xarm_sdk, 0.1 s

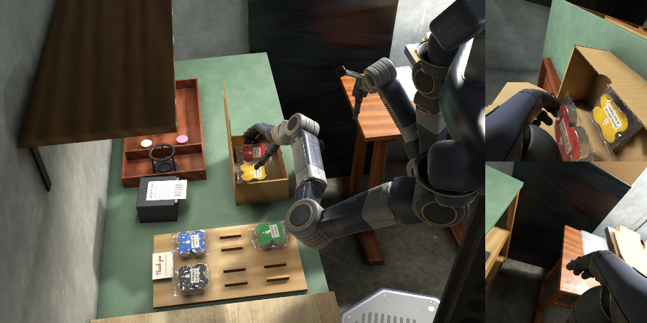R 279 -399 163, 16 0 -99, 7 -100 2, 96, tips 15 -12 123, 21 106 124, 4 106 125, -13 107 122, -28 104 102. L 549 -156 125, 57 22 -79, -35 94 1, 85, tips 15 2 124, 20 -96 125, 4 -98 125, -13 -91 122, -28 -92 108. Base. Camera 253 1030 1250, 20 -70 -69, -97 -23 -4
right.set_servo_cartesian([279.1, -399.3, 163.0, 179.1, -9.5, 4.0])
right.set_gripper_position(850)
right.move_thumb(14.9, -12.0, 123.1)
right.move_index(21.1, 105.6, 124.2)
right.move_middle(3.9, 106.3, 125.3)
right.move_ring(-12.6, 106.7, 121.6)
right.move_little(-28.1, 104.3, 102.2)
left.set_servo_cartesian([548.6, -156.4, 125.0, 179.0, 37.7, -160.4])
left.set_gripper_position(750)
left.move_thumb(15.1, 2.3, 123.9)
left.move_index(20.4, -96.5, 125.0)
left.move_middle(4.4, -98.4, 125.2)
left.move_ring(-12.5, -90.6, 121.8)
left.move_little(-27.8, -92.3, 108.1)
base.move(0.0, 0.0, 0.0)

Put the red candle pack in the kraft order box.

right.set_servo_cartesian([278.9, -399.4, 162.8, 179.1, -9.5, 4.1])
left.set_servo_cartesian([559.7, -179.6, 126.1, 180.0, 38.0, -160.2])
left.set_gripper_position(620)
left.move_thumb(15.4, -12.1, 125.2)
left.move_index(21.3, -88.4, 126.5)
left.move_middle(4.0, -94.2, 125.5)
left.move_ring(-12.6, -90.7, 121.8)
left.move_little(-27.7, -92.0, 107.9)
base.move(0.2, 0.1, 0.0)
